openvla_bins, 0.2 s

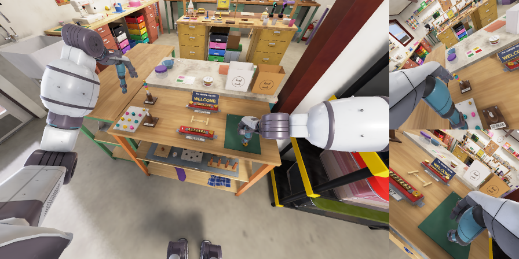R 255 36 683, 1 62 78, 4 -78 62, 31, tips 21 32 153, 34 83 154, 9 84 155. L -341 -250 679, 0 62 79, -6 79 -62, 119, tips 21 13 152, 30 -130 154, 6 -130 154. Base. Camera 1477, 0 -62 -79

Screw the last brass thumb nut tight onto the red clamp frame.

143 135 129 128 116 113 67 128 128 128 128 128 128 128 128 128 128 128 128 128 128 128 255 128 128 128 128 128 128 128 128 128 128 128 128
